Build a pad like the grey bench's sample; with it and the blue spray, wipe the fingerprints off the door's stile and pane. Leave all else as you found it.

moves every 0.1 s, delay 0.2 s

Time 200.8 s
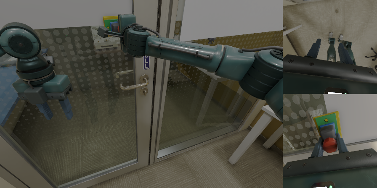C536 R477527396465500594500400500033e564533312 L439573321500600501600500501050e380519275 E500537

R500549504
R500549503
R500550503
R500549503e495528497
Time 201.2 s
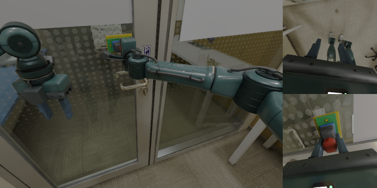C536 R477546396465500594500400500033e564545312 L439572321500600501600500501050e380519274 E500537

R500548503e495525496
R500542503e495521496
R500511503
R500474503
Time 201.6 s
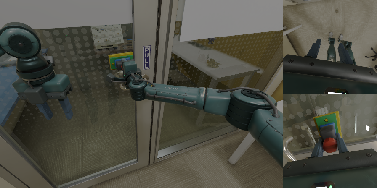C536 R477566396466500594500400500033e563557311 L439573321500600501600500501050e380519274 E500537

R500454503
R500451503
R500452504e502470503
R500451504e502466502
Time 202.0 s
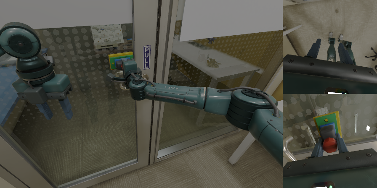C537 R477561395466500594500400500033e564554311 L439573321500600500600500501050e380519274 E500537

R500451504
R500452504
R500451504
R500455504
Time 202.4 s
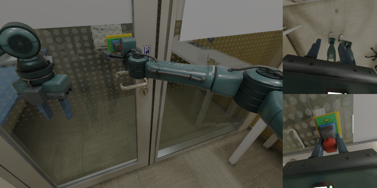C536 R477541395465500594500400500033e564541312 L439572321500600500600500501050e380519274 E500537

R500472504
R500490504
hold
R500499504
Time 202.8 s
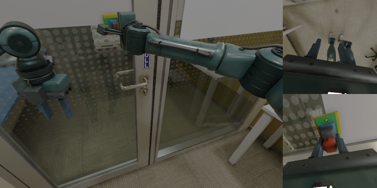C536 R477524395465500594500400500033e564531312 L439572321500600501600500501050e380519274 E500537

R502500501
R511503485e518499498
R521508466e534501495
R528512457499500500500e540503492
